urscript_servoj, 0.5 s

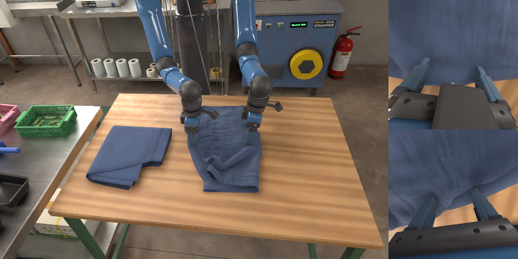R joints -13 24 84 -1 -109 119, 556 -114 16, -2 -3 -100, 96 -28 -1, 68. L joints -9 31 73 8 -105 -95, 602 102 27, -4 -14 -99, -96 28 0, 90. Torso joints 632. Base. Camera 1371 -186 786, -74 7 -67, 16 98 -8
servoj([-0.2211, 0.4106, 1.4671, -0.0258, -1.9009, 2.0701]) # right
rq_move(69) # right
servoj([-0.1556, 0.5482, 1.2689, 0.1473, -1.8329, -1.6646]) # left
rq_move(12) # left
set_torso([0.632])
set_base([0.000, 0.000, 0.0000])

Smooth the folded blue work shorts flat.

servoj([-0.2247, 0.3913, 1.4842, -0.0281, -1.9034, 2.0079]) # right
rq_move(37) # right
servoj([-0.1558, 0.5498, 1.2663, 0.1472, -1.8325, -1.6645]) # left
set_base([0.000, 0.000, 0.0001])
